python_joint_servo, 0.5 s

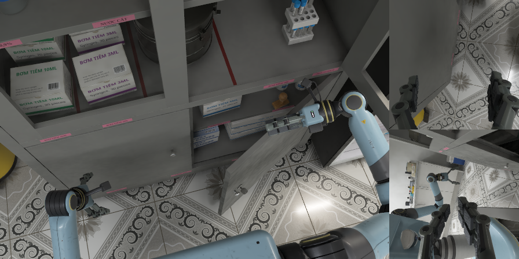R joints 25 58 100 -51 81 0, 482 -292 741, 8 95 -30, 26 -31 -91, 15. L joints 18 18 118 32 -97 107, 491 250 516, 29 -26 -92, -96 -11 -27, 104. Torso joints 134. Camera 82 20 1787, 39 -9 -91, -26 -97 -1
right.servo_j([0.430, 1.010, 1.750, -0.888, 1.413, 0.000])
right.gripper.move(0.015)
left.servo_j([0.314, 0.313, 2.062, 0.565, -1.702, 1.874])
left.gripper.move(0.104)
torso.move(0.134)

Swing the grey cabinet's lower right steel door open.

right.servo_j([0.645, 0.741, 1.778, -1.504, 1.641, 0.221])
left.servo_j([0.314, 0.315, 2.061, 0.568, -1.700, 1.875])
